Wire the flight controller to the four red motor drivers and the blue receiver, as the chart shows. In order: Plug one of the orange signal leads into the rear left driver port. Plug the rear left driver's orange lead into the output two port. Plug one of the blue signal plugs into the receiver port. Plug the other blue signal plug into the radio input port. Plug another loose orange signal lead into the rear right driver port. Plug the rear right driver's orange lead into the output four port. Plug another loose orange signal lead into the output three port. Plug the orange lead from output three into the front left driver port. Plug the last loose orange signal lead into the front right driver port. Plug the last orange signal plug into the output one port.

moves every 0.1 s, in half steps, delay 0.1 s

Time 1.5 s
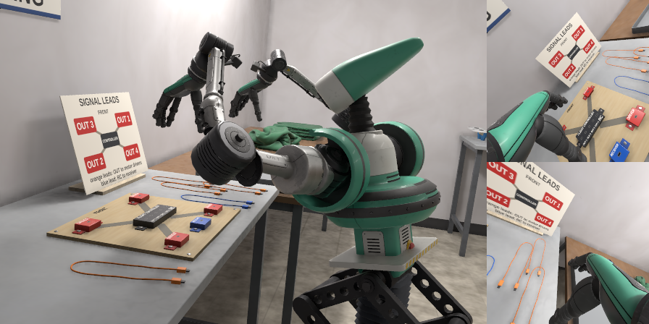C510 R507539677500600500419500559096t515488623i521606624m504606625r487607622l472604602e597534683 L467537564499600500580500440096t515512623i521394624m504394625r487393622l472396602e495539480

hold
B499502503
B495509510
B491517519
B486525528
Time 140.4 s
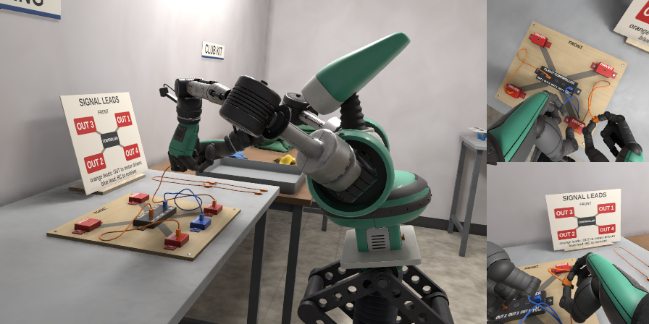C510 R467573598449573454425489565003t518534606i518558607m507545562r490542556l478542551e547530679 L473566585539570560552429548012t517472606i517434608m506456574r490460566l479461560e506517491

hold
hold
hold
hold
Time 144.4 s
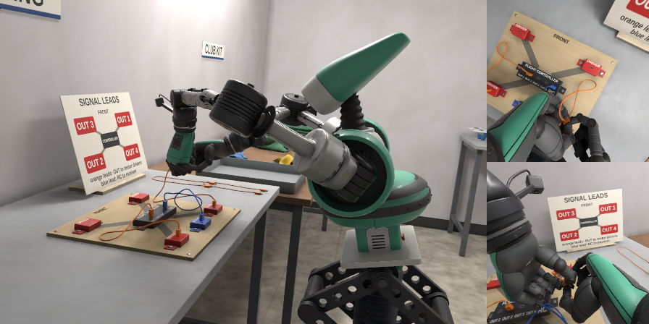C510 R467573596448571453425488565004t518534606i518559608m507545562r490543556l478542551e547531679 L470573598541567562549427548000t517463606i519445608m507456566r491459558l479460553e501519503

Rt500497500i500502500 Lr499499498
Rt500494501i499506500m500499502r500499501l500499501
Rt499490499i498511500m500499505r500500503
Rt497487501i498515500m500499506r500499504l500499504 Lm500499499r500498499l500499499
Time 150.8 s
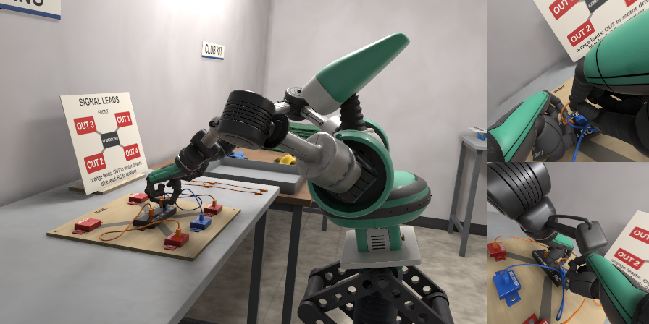C510 R470584587485591461407474475000t526581592i521606624m506544575r490540566l479540559e549525679 L453594574492599506598509483000t519464607i519446608m507455562r490457556l478458550e505523487

R492516469 L502500493
R494516474 L500502496e498514490
R495516481500500500500 L500504500e494518496
R496516484 L500506500
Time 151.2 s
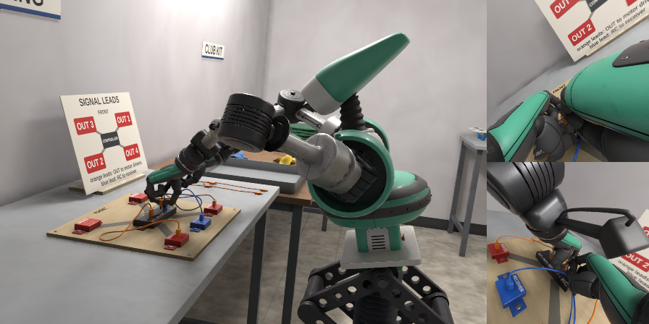C510 R468588581485591461407474475000t526582591i521607624m506544575r490540566l479540559e544528675 L454594573492599507598509483000t519464607i519446608m507455562r490457556l478458550e505525486

R498516490 L503508501
R500514494 L503508501
R500514496 L503510501
R501518497 Lt502476483i505522483
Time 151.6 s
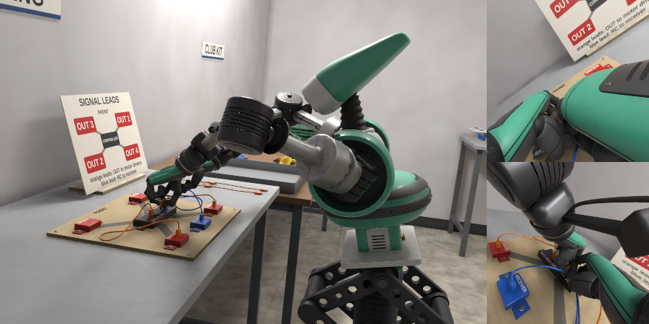C510 R468591579485591461407474475000t526582591i521608623m506544575r490540566l479540559e541530673 L454595573492599507598509483000t519464607i519446608m507455562r490457556l478458550e505526486

R502522499
R502524499
R502526499i499493502
R503528501i498490504
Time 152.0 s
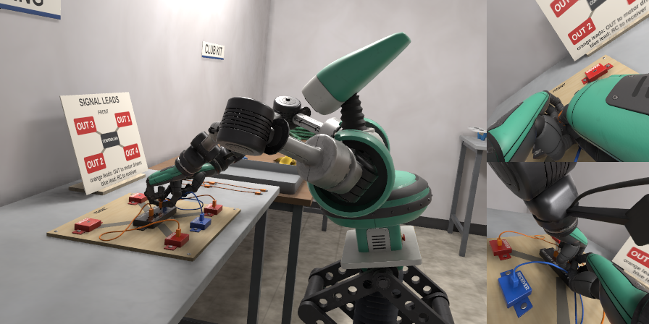C510 R468593578484590460407472475000t526583590i523613621m506544575r490540566l479540559e540534674 L454595573492599507598509484000t519464607i519446609m507455562r490457556l478458550e505526485

R503532501i497490504
R503532501
R503530501
R503528503
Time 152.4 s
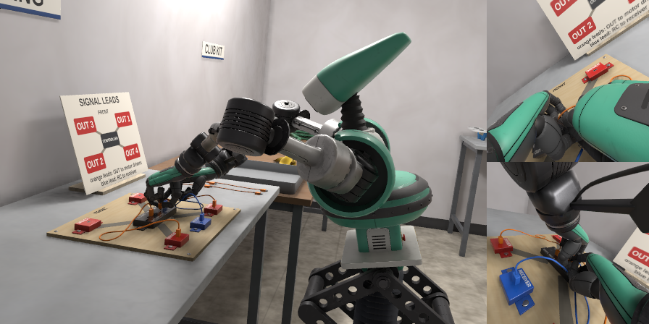C510 R468595578482590460408470475000t526583589i526617619m506544575r490540566l479540559e540537675 L454596572492599507598509484000t519463606i519445609m506455562r490457556l478458550e505526485

hold
hold
hold
L501502508500512500500
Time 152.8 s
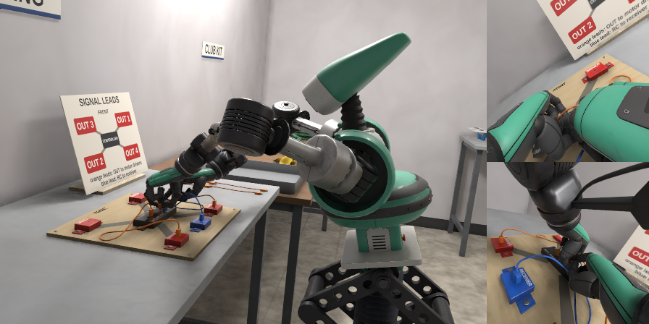C510 R469596577482590459408470475000t526583588i526618619m506544575r490540566l479540559e540538675 L454596572492599507598509484000t519463606i519445609m506455562r490457556l478458550e505527485

R501526504 L499502509500520500500
R501528504 L499502509500506500500
L502502510499486498500
L504500509497476499500
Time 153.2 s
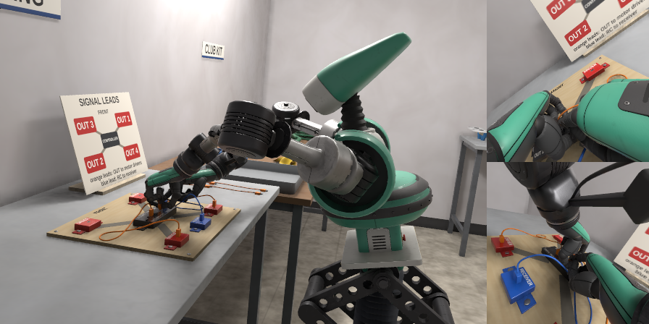C510 R469596577482590460408470475000t526583588i527619618m506544575r490540566l479540559e540538675 L453596572492599508597509480000t519464607i519445609m506455562r490457556l478458550e505528484

L506500509498476501500
L506500509498494501500
R500524506 L504500509500514500500i506524480
L504500509500516500500
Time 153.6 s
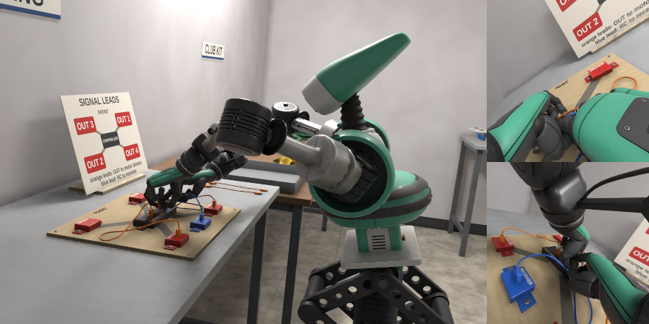C510 R469596577482589459408469474000t526583588i528618618m506544575r490540566l479540559e540539675 L454596572492599506599509489000t518463607i519445609m506455562r490457556l478458550e504527487

L502500510
hold
hold
hold
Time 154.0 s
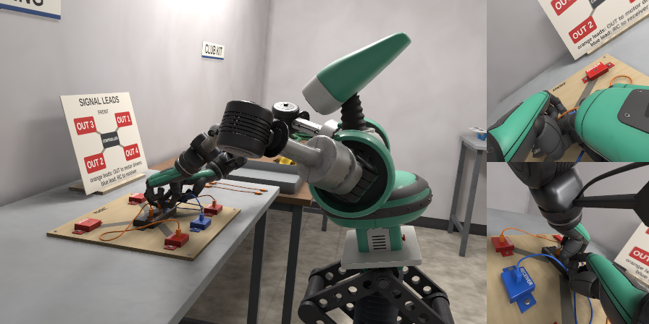C510 R469596577482590459408470474000t526583588i528619618m506544575r490540566l479540559e540539675 L454596572492599507598509485000t518463607i519445609m506455562r490457556l478458550e504528485

R503528507e494488490
R504530509 L503500512
R504532509 L503500514
R504534509
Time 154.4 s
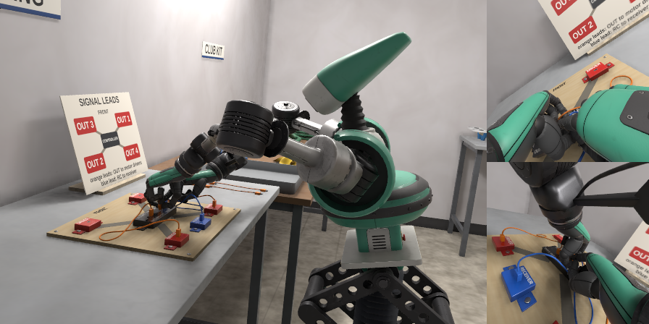C510 R469597577481589459408469474000t526583588i528620617m506544575r490540566l479540559e540538675 L454596572492599507598509485000t518463607i518445609m506455562r490457556l478458550e504527485

hold
hold
hold
R502532510 L504500516
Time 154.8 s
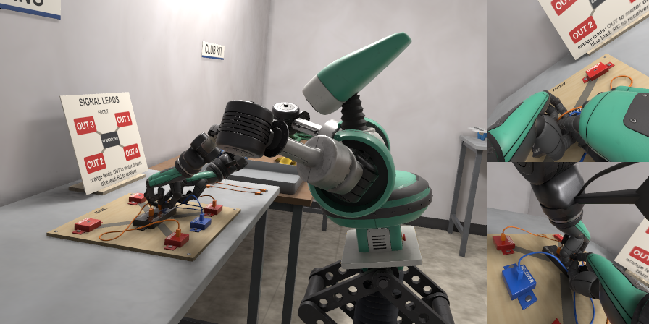C510 R469597577481589459409469474000t526584588i529622616m506544575r490540566l479540559e540539675 L454596572492599507598509485000t518463607i518445609m506455562r490457556l478458550e504527485

R504536511 L505500517
R504538511
R504538511 L505500517
R504538509
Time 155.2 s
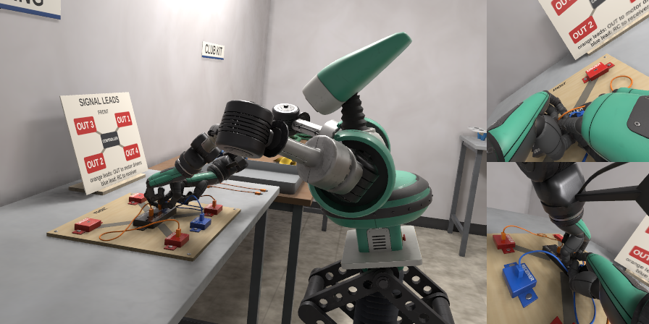C510 R469598578480589459409468474000t526584588i530624615m506544575r490540566l479540559e540540676 L454596572492599507598509485000t518463607i518445609m506455562r490457556l478458550e504527485

hold
hold
hold
R502536510
R504540509
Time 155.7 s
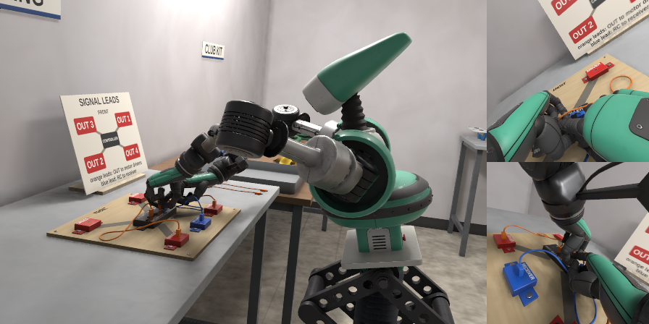C510 R469599578480589459409468474000t526584588i531625614m506544575r490540566l479540559e540541676 L454596572492599507598509485000t517463607i518445609m506455562r490457556l478458550e504528486

R504542509
R504544509
hold
hold
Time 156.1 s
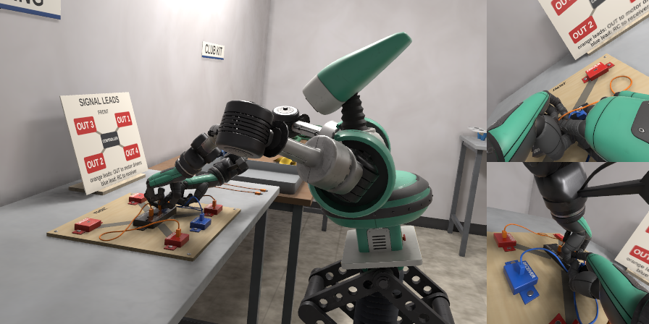C510 R470600578479589459409467474000t526584588i532627613m506544575r490540566l479540559e540542676 L454596572492599507598509485000t517463607i518445610m506455562r490457556l478458550e504528486

hold
R504542509
R504544509
R504546509
R504546509
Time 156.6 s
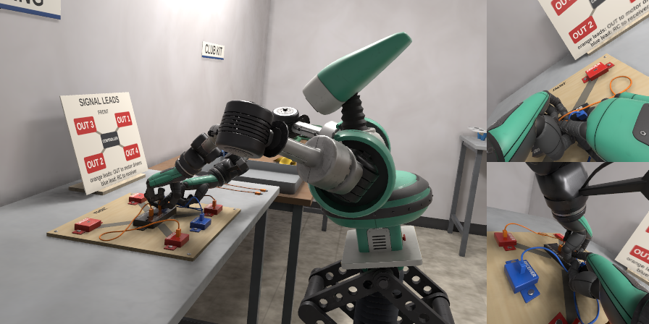C510 R470600578479589459409467474000t526584588i533628612m506544575r490540566l479540559e540543676 L454596572492599507598509485000t517463607i518445610m506455562r490457556l478458550e504528486

hold
hold
R503542512505504481500
hold
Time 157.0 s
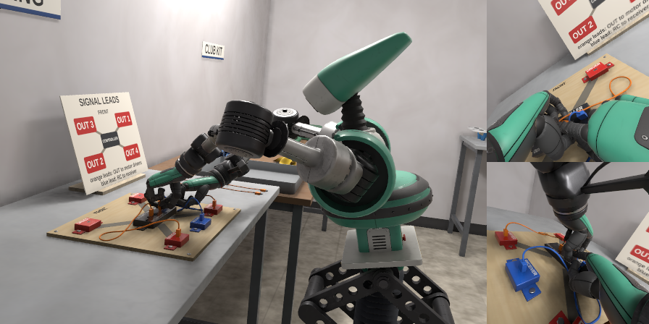C510 R470601577479589459410466474000t526584588i534629611m506544575r490540566l479540559e540544677 L454596572492599507598509485000t517463607i518445610m506455562r490457556l478458550e504528486

hold
R498502505500500500500 L498502505500500500500
hold
hold
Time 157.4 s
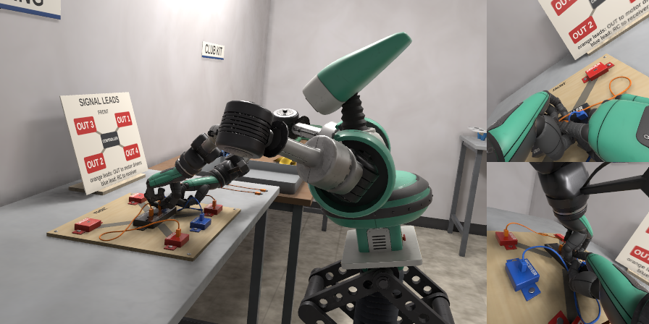C510 R470600577476588458411463473000t526584588i531625614m506544575r490540566l479540559e541545678 L454596572491599508598510485000t517464607i519445609m507455562r490457556l478458550e504528485

hold
hold
R502510510
R503500512
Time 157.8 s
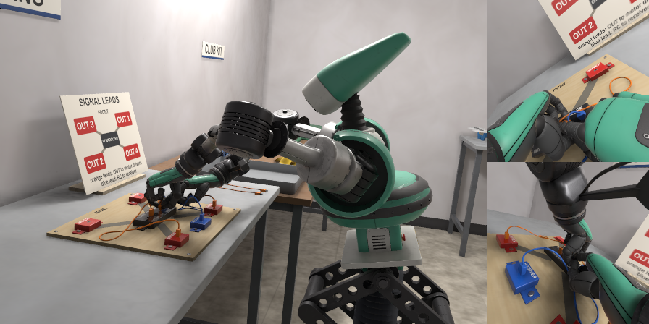C510 R470599577476587458411463472000t526584588i529622616m506544575r490540566l479540559e541545677 L454596572491599507598510485000t517464607i519446609m507455562r490457556l478458550e504528485

R503488514
R503476514
R506468515
R507462519
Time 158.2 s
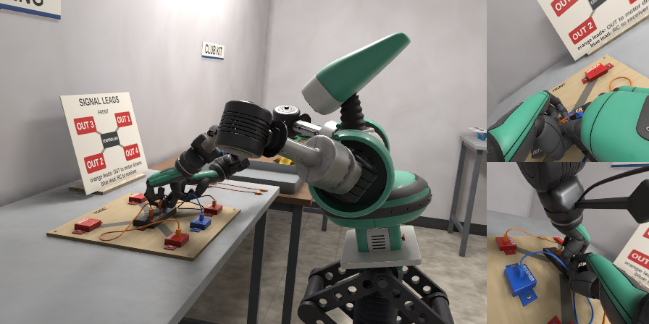C510 R470595578478588458410465473000t526583589i524613621m506544575r490540566l479540559e542540678 L454596573491599507598510485000t519464607i519446609m507455562r490457556l478458550e504528485

R509460529 L497504497
R508462542e538460519 L498502494
R507474538 L499498496
R503488518
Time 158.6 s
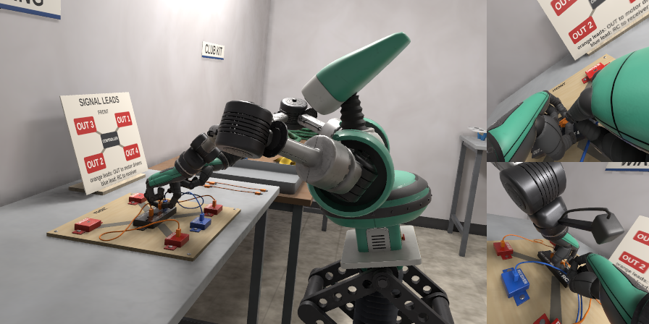C510 R472587585479588458410466474000t526581590i521608623m506544575r490540566l479540559e548533681 L453596573492599507598509485000t519464607i519446609m507455562r490457556l478458550e504528485

R499500503499500498500
R499500498 L499500498
R500500500
hold
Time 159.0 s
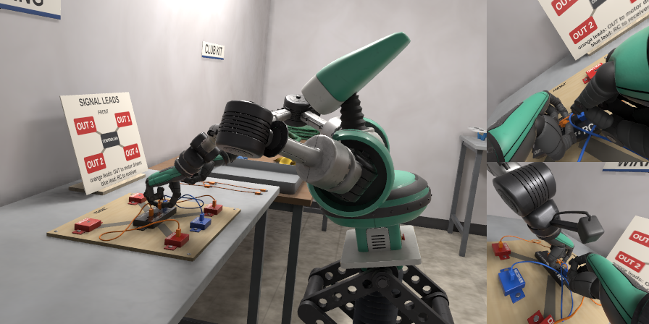C510 R472586587479588458410466474000t526581590i521608623m506544575r490540566l479540559e550531682 L453596572492599507598509485000t519464607i519446609m507455562r490457556l478458550e504528485

R500500500
R500498500
R499496503501500497500
R498492507500502496500 L500498500
R494488511502502493500 L502496499
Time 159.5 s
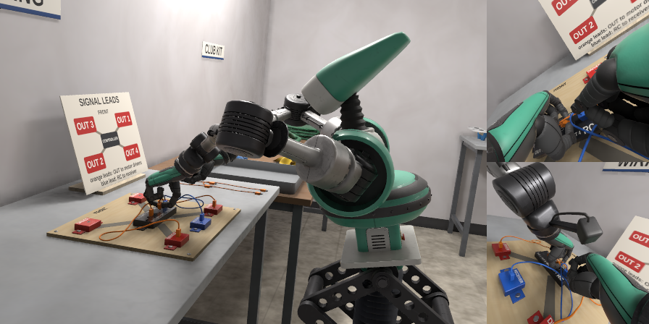C510 R472585587480589458409467473000t526581590i521608623m506544575r490540566l479540559e550530682 L453596572492599507598509485000t519464607i519446609m507455562r490457556l478458550e504528485

R491484516503502490500 L502492499
R493484514503502492500 L501488497
R495486509502504495500 L501484497
L501482497
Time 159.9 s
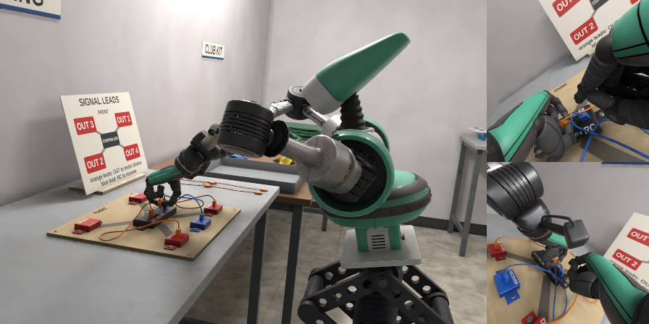C510 R471582590484590460407472475000t526581590i521608623m506544575r490540566l479540559e552524680 L453594572492599507598509485000t519464607i519446609m507455562r490457556l478458550e505527484

L501482497
L501486497
L499490498
hold
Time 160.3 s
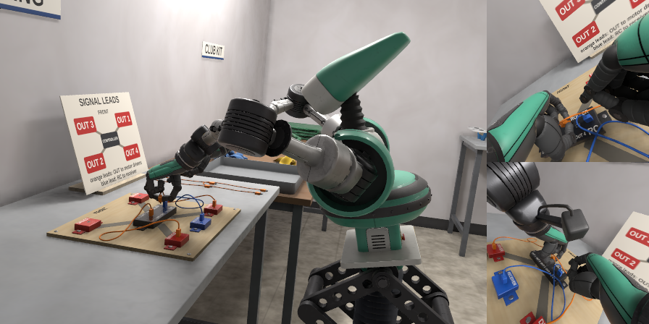C510 R471582590485591460407474476000t526581590i521608623m506544575r490540566l479540559e552523679 L453590571492599507598509485000t519464607i519446609m507455562r490457556l478458550e506526483

L500498500
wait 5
L501500502497502497500
L501500504493504494500
L500500506487506488500
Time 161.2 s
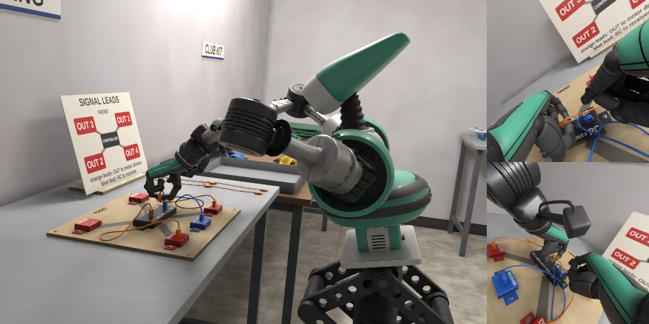C510 R471582590485591460407474476000t526581590i521608623m506544575r490540566l479540559e552523679 L453590571493600506598508484000t519464607i519446609m507455562r490457556l478458550e506526483

L500500511480506482500
L501498513477508481500
L503498512479508480500e488482546
L501500508485506484500
